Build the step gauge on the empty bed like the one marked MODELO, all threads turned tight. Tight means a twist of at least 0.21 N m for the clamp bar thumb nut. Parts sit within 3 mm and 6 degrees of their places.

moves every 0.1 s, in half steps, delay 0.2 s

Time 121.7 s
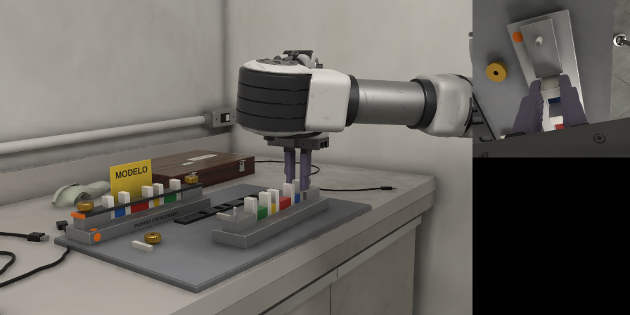C510 R525565510500600500581500442019e508513422

hold
R500500500
hold
hold
hold
R500500500500500500513
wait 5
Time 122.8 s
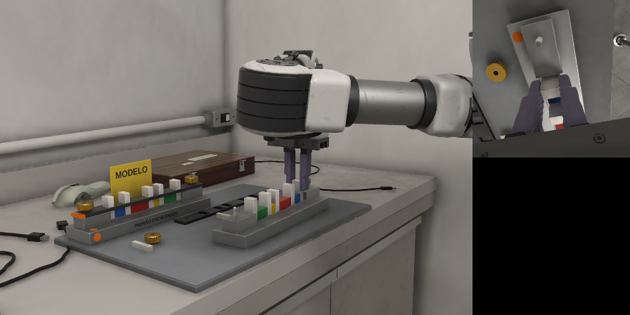C510 R525565510500600500581500442026e508513422

R500498500
R500484500
R498468501
R488460506
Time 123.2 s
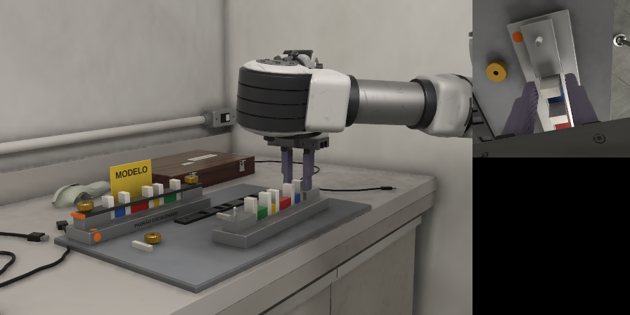C510 R525564510500600500581500442032e508512422

R471462513500500500512
R443480525500502500500
R418502538500504500500e494500528
R404526545500506500500e492508538
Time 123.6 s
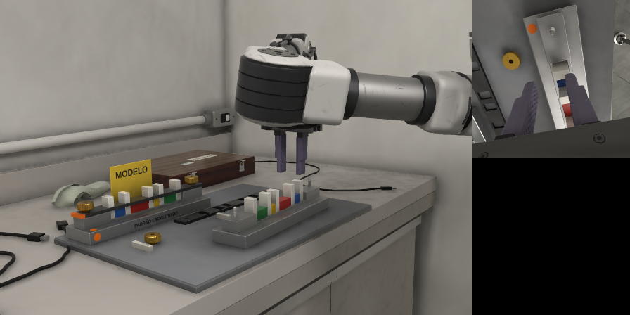C510 R518556513500600500581500441033e508510425

R401540544500506500500e492518540
R410550539e492526538
R425554534501504502500
R451548523
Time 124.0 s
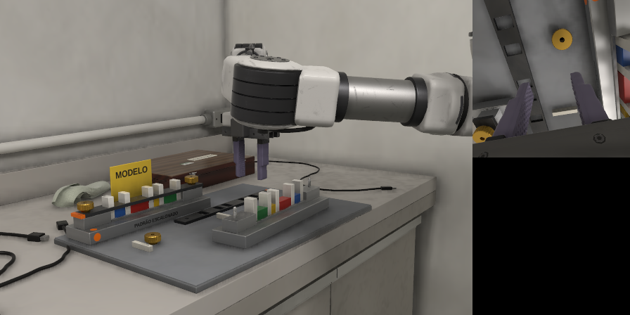C510 R498564522501600500579499439044e506513433

R474536511
R491520505
hold
R500502500
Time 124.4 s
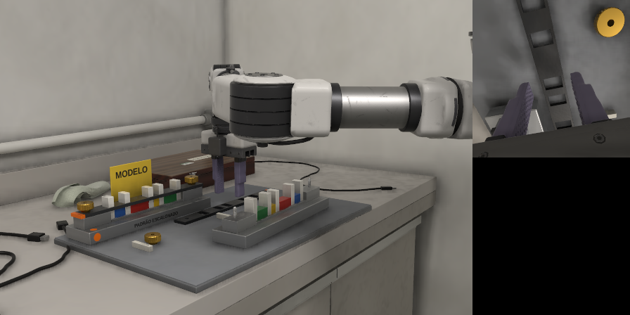C510 R491572526500600500578500437044e506517437

hold
R500502500
R502514499
R504526500
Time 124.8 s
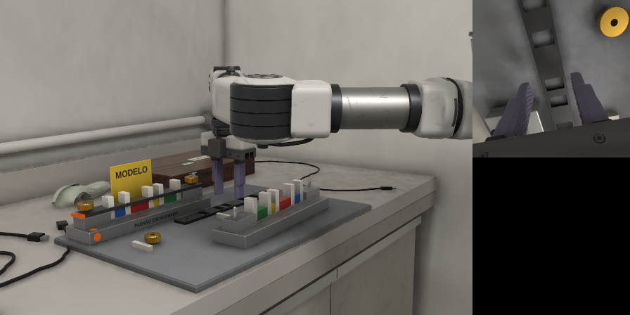C510 R491572526500600500578500437044e506517437

R503528501
R501522502
R500512500
hold
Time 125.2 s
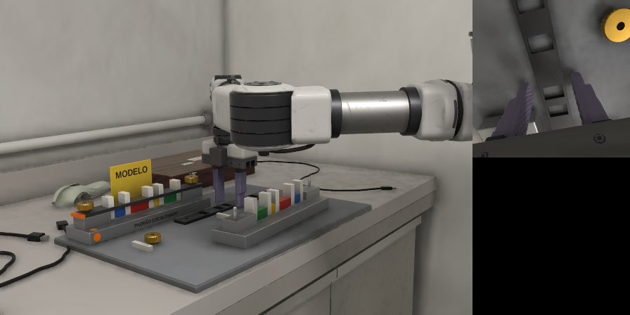C510 R492578526500600500578500437044e506521437

R500502500500500500476
hold
hold
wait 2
R500502500
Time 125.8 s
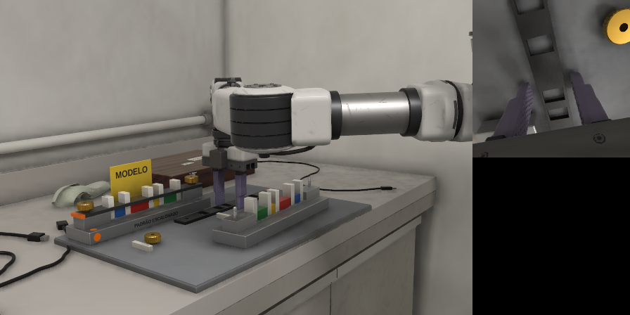C510 R492578526501600500578499437031e506521437

hold
hold
R501486497e498486496
R505468493e501476493
R515448477
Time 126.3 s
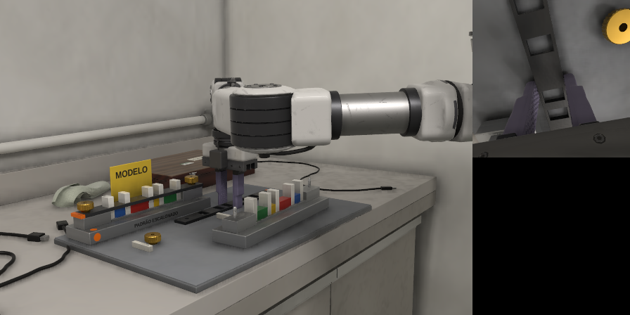C510 R492578526500600500578500437030e506520436

R528438459500498500500
R540438441
R548444431500496500500e514472432
R553454423e520474425
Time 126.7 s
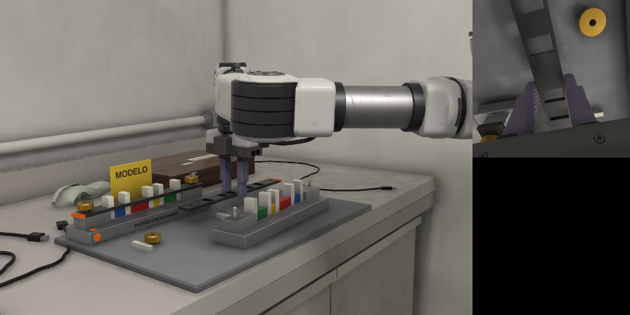C510 R496567519500600500579500438030e507514428

R555462420497496499500e523478423
R551476424497496499500e524490429
R545488434e524498434
R532504452499498498500e518506457
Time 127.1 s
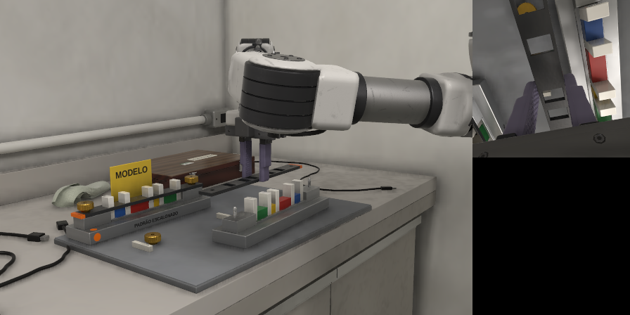C510 R507558503500600500580500441030e512510412

R518512473e511506474
R508512489
hold
hold
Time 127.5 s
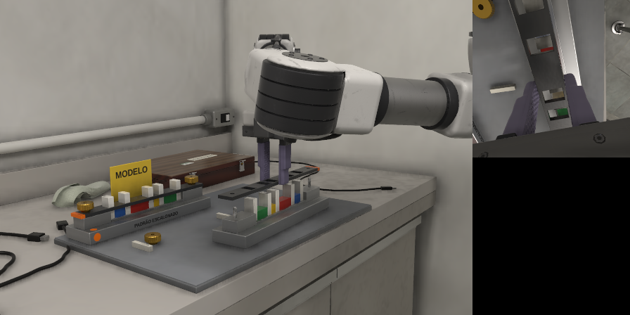C510 R513559494500600500581500441030e514511405

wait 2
R500500500
R500502500
R500504500
R500504500
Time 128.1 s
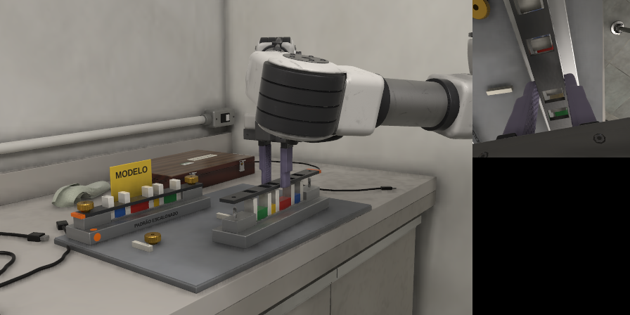C510 R514560494500600500581499441030e514512405

R500506500
R500508500
R500510500
R500510500
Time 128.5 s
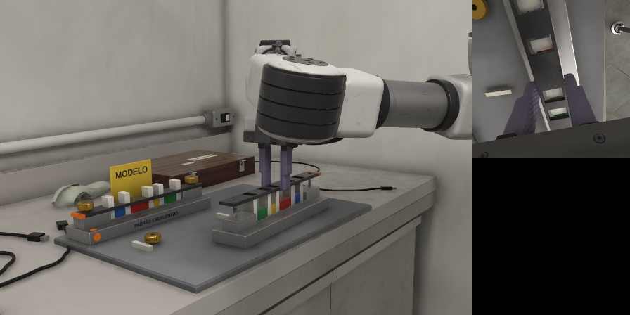C510 R514561494500600500581499441030e514513405

R500508500
R500510500
R500510500503500501500
R500508500
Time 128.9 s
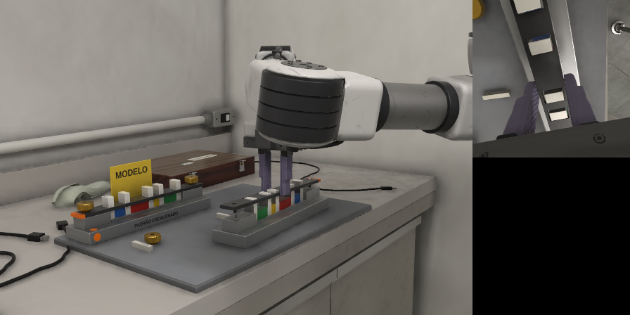C510 R514564494500600499581499442030e514514405

R500508500
R500506500
R500504500
R500504500
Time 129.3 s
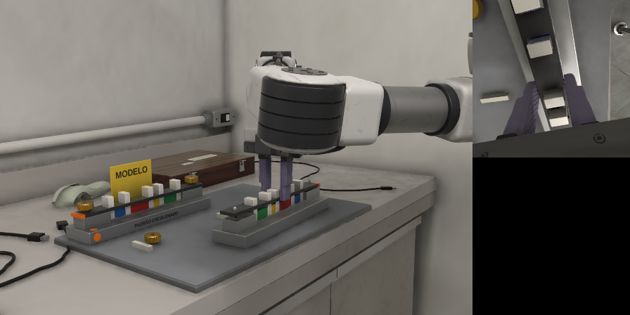C510 R514566494500600501581500442030e515516404

R500502500498500501500
hold
hold
R500502500498500501512
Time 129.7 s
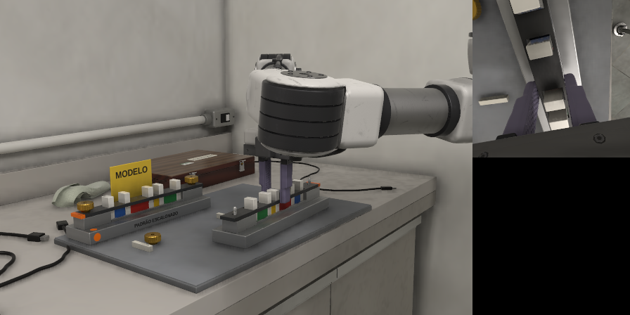C510 R514567494500600500581500442030e514516404

hold
hold
hold
hold
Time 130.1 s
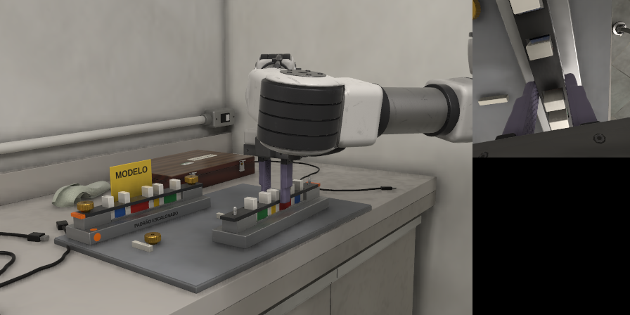C510 R514567494500600500581500442042e514516404

hold
R500494500
R500476500
R500458504502496499500
R501450520502480499500e494466519
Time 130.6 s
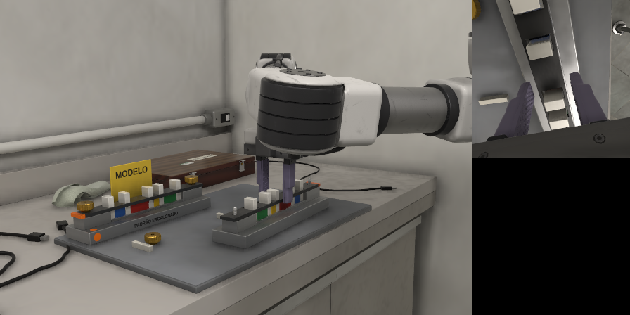C510 R513564494500600500581500442042e514515405

R500456538500462500500e486460539
R499474559500442500500e480468557
R499492572500428500500e478472572
R500510579500422500500e479484576
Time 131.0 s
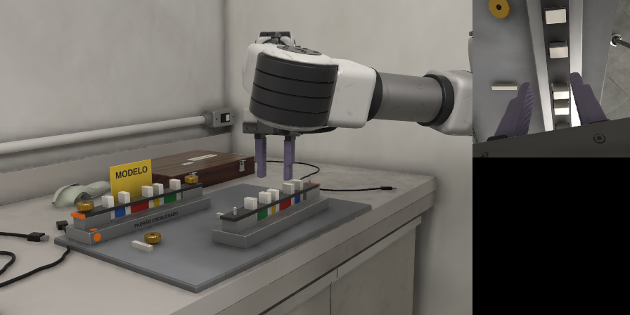C510 R513556502500600500594500466042e512508412

R500526579502422499500e482492574
R497544573502426499500
R498554562502438499500
R500554538502460499500
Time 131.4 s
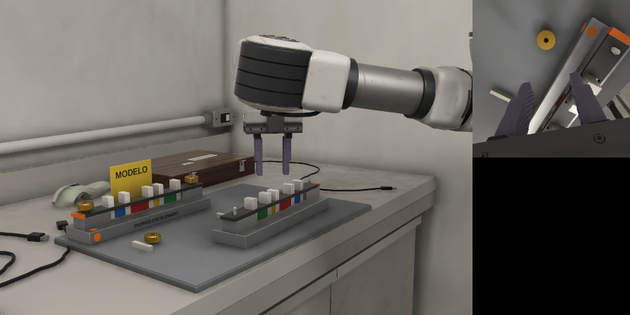C510 R513561519500600499597500523042e508506429

R499542516501482502500
R500520504501494502500
hold
hold
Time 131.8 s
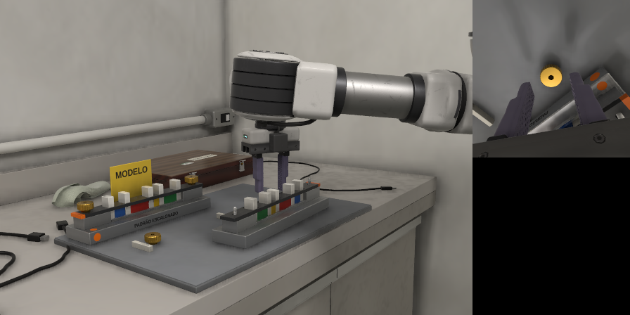C510 R513570524500600500591500541042e506510434

R498510501
R498522501
R498528501e499508498
R500526500
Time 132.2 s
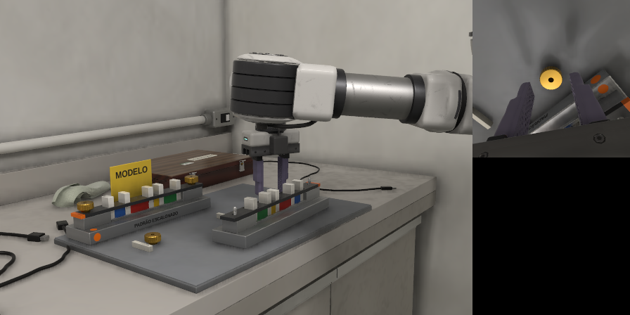C510 R513572524500600500591500541042e506511434

R500520500
R500516500
R500510500
hold
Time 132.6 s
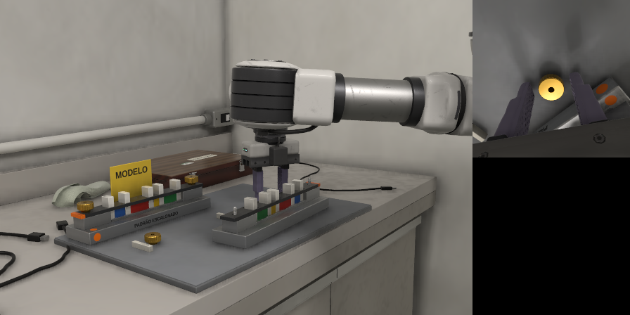C510 R513577524500600500591500541042e506513434

hold
R500500500500500500476
hold
hold
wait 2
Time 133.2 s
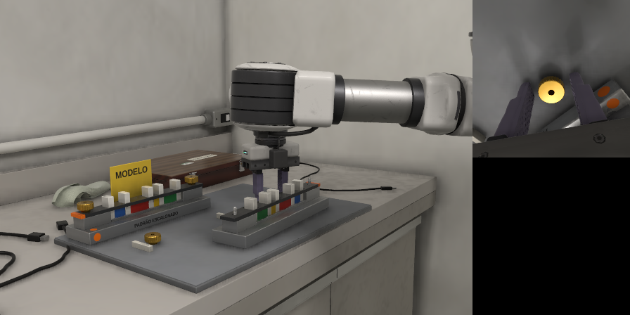C510 R513578524500600500591500541035e506513434

hold
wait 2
R500478500
R503458501500498500500
R508450498500486500500
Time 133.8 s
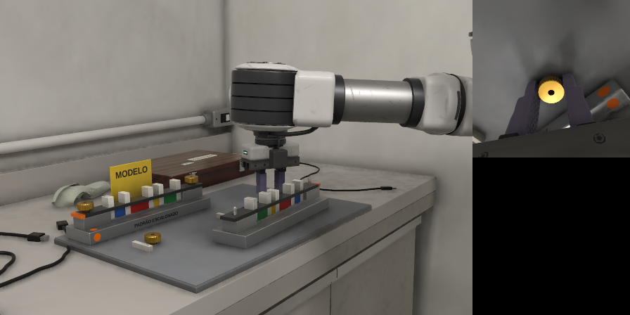C510 R513577524500600500591500541027e506513434

R516450496500470500500e504468498
R529452494500450500500e505460497
R538456492499434498500e505464497
R542466490501426497500e507466496
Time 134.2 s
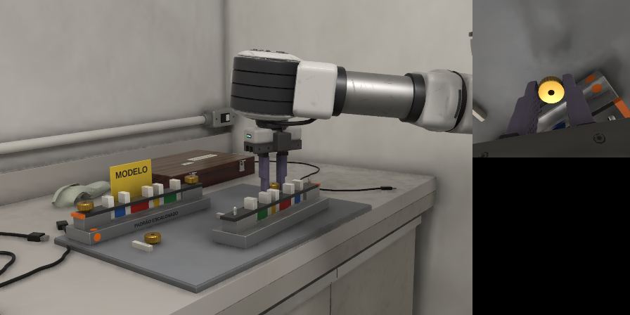C510 R515566524500600500583500555027e507506434

R543472491502424499500
R541478492500428500500
R537484492499436498500
R527494495499452498500
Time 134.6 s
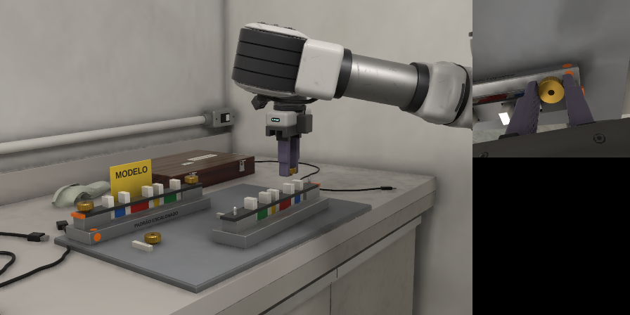C510 R524559522500600500542500591027e508499433

R516502496502468499500e504486500
R508504498502484499500
hold
hold
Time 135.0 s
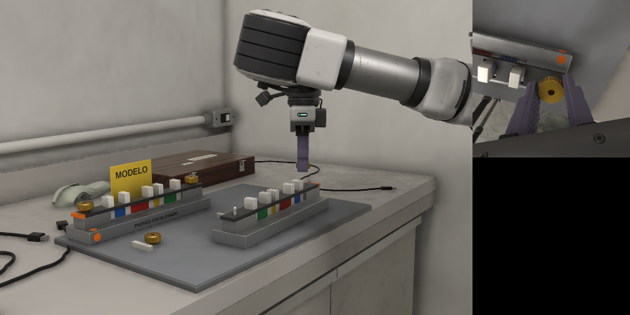C510 R529558521500600500511500599027e509496433

hold
R502500499
R506502499
R509504500
R509506500
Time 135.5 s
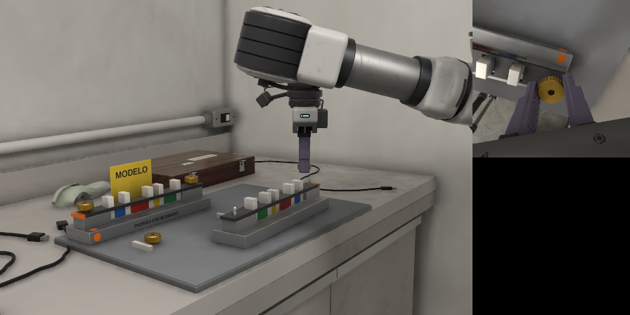C510 R530558520500600500510500599027e509496433

R509506500
R508508498
R504508500
R502506499
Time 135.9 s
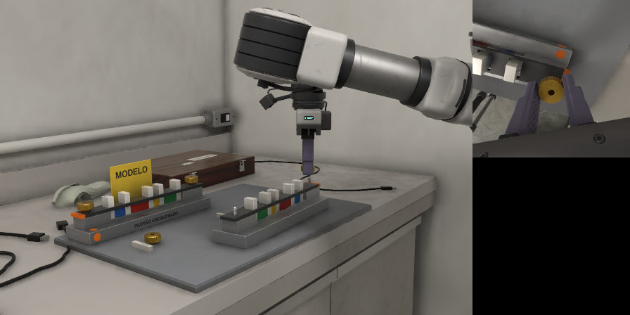C510 R532559520500600500510500599027e509497433

R500508500
R500510500
R500510500
R500510500
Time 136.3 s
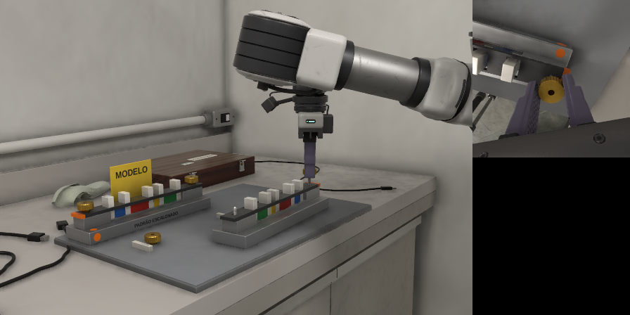C510 R532561520500600500510500599027e508498433

R500508500
R500506500
R500504500
hold
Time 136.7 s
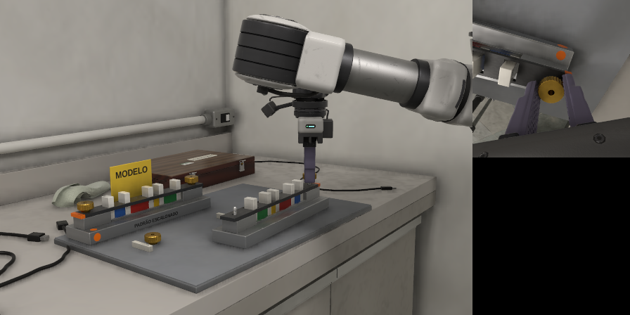C510 R532563520500600500510500599027e508499433

hold
R500500500498546501500
R500500500498594501500e496516500
R500500500500612500500
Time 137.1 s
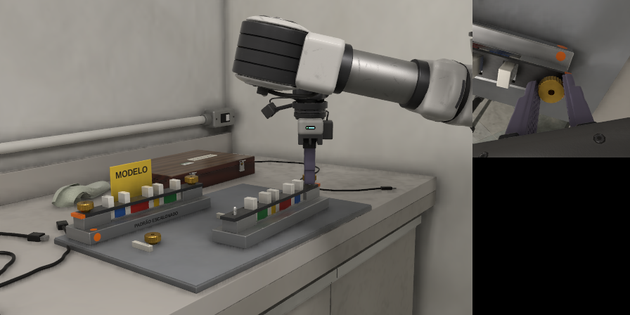C510 R532564520500600500515500599027e508500434

R499500498498612501500e496522500
R499500498499614503500
R499500498499614503500e497518504
R499500498498612501500
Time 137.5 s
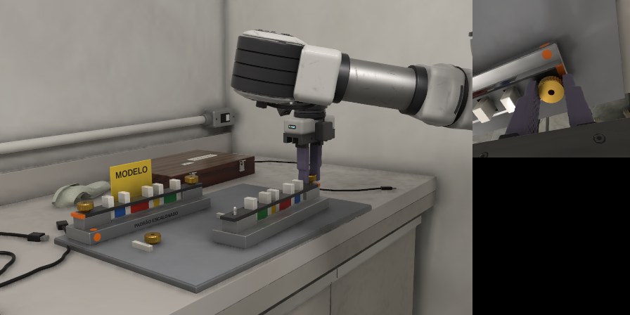C510 R532564520500600500583500556027e507505434

R499500498498612501500e497514499
R499500498499614503500
R499500498499614503500e498514501
R499500498498614501500
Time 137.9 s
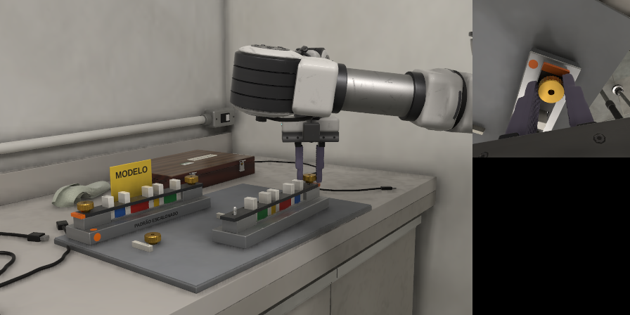C510 R532564521500600500597500474027e506509434

R499500498498612501500e497518499
R499500498501612502500
R499500498501614502500e500512500
R499500498498614501500
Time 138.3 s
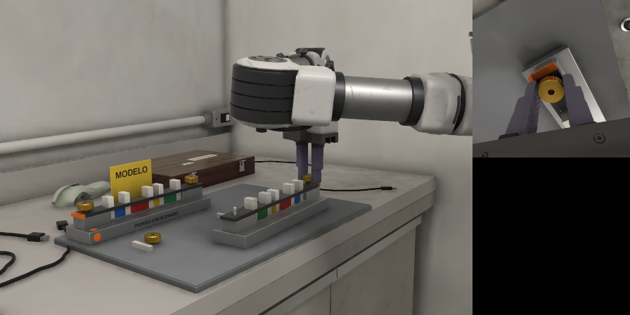C510 R532564521500600500544500410027e506513434

R499500498498612501500e499512503
R497500499498612501500
R497500499499614503500e499508498
R497500499499614503500
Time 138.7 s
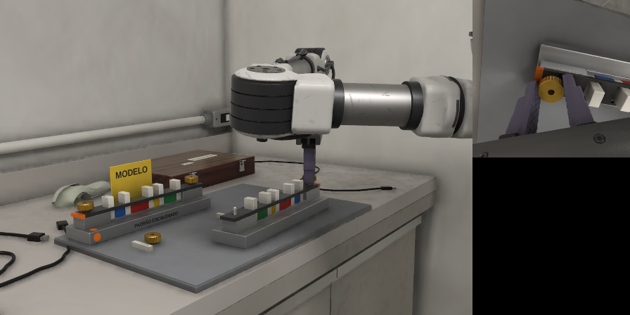C510 R532564521500600500461500408027e506516435

R497500499498614501500e499508503
R497500499498612501500
R497500499501604502500
R497500499501566502500e500504500
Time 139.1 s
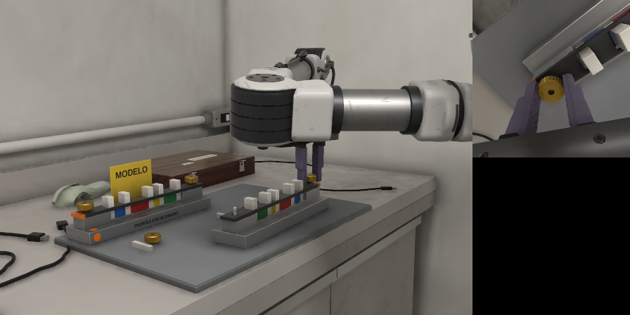C510 R533564520501600500405500469027e506518435

R497500499498524501500
hold
hold
R500500500500500500500
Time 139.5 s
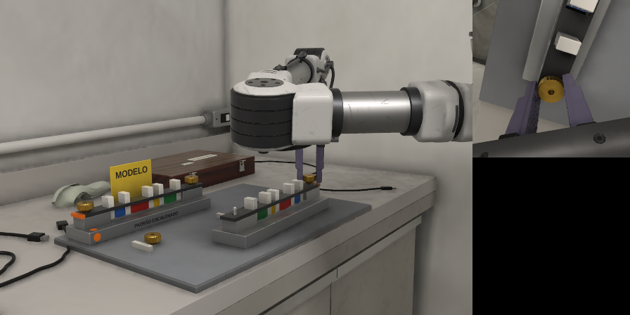C510 R532564520501600500400501509027e506519436

hold
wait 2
R497500499501488502512
R497500499501472502500
R497500499500440500500
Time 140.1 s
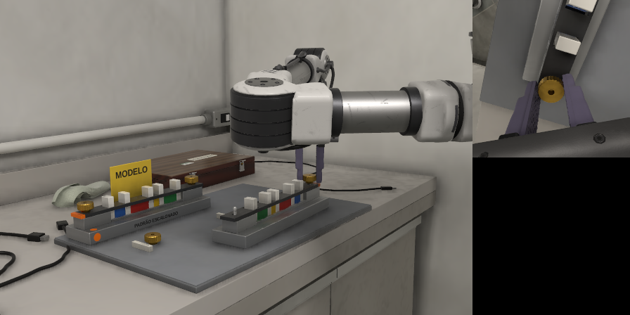C510 R532564520500600500400500506027e506519435

R497500499500406500500e500488496
R497500499500388500500
R500500500502386499500e501488497
R501500502502388499500
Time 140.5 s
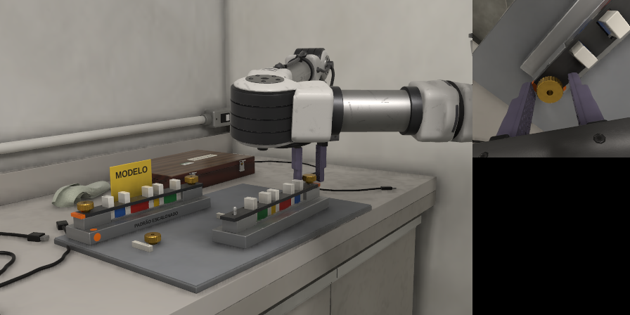C510 R532564520500600500415500447039e506518435

R502500499500388500500e501486502
R500500500500386500500
R500500500502386499500e502484499
R500500500502388499500
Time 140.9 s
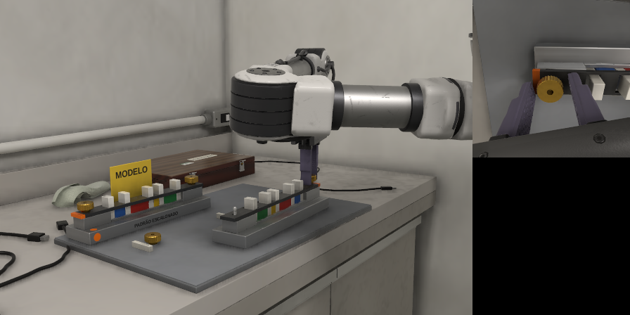C510 R532564520500600500484500401039e506515435

R500500500501388497500e502484499
R500500500501388497500
R500500500500386500500e501484497
R500500500500386500500e502480499
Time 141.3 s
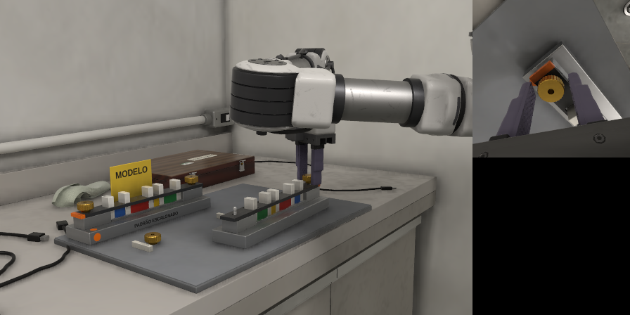C510 R532564520500600500564500423039e506512434

R500500500500388500500
R500500500502388499500e503480496
R503500501502388499500
R500500500501388497500e504478498
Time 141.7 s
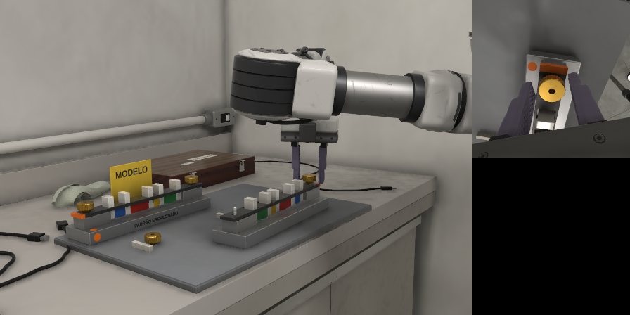C510 R532564520500600500600500497039e507508434

R500500500501386497500
R500500500500386500500
R502500499500388500500e504476500
R500500500502388499500
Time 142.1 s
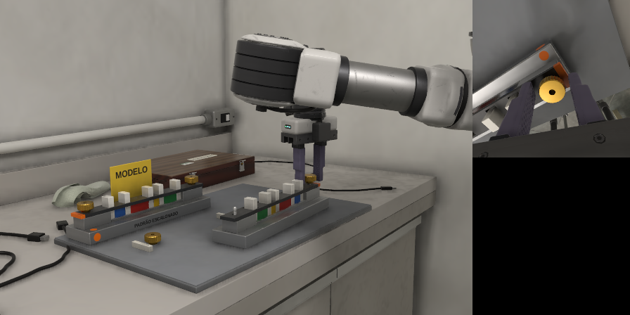C510 R532564520500600500568500574039e507504434

R500498500502388499500e506474499
R500500500501388497500
R500500500499386498500e506472504
R500500500500386500500
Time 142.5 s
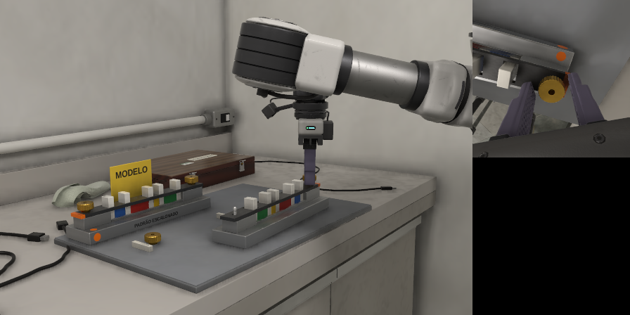C510 R532564520500600500490500599039e508498434

R501500502502394499461e507474501
R500500500502426499500
R500500500500460500500
R500500500500484500500
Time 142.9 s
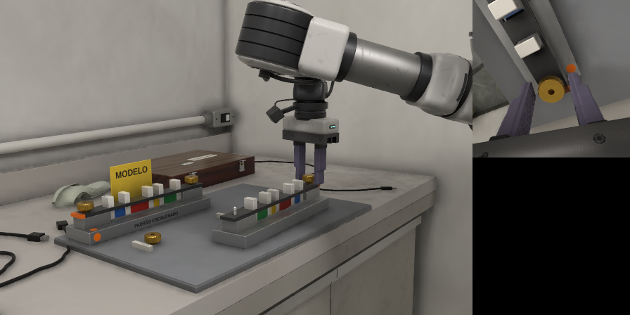C510 R532564520500600500426500567037e510493434

hold
R500500500500500500500
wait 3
R500500500500548500500
R500500500500598500500e495522498
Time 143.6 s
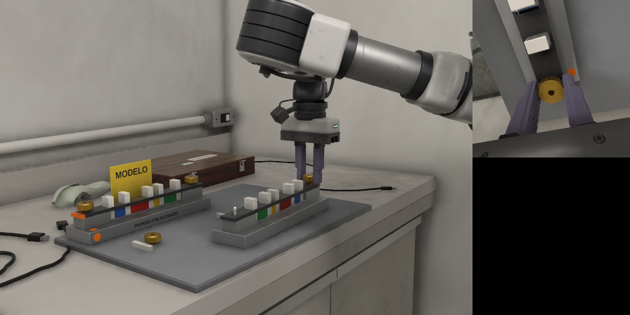C510 R532564520500600500421500561027e510492434

R500500500500616500500
R500500500498616501500
R500500500498616501500e493524499
R500500500500616500500
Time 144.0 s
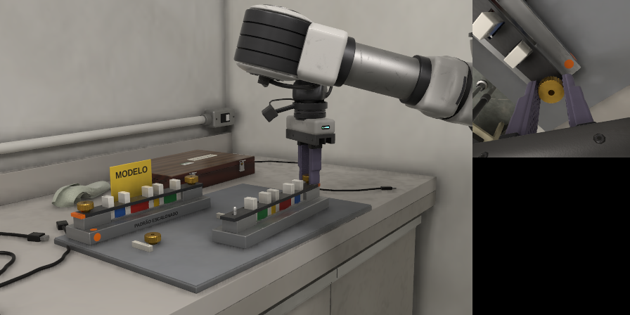C510 R532564520500600500478500598027e508499434

R500500500500616500500e496522500
R500500500501616502500
R499500498499616503500e496522500
R499500498498616501500
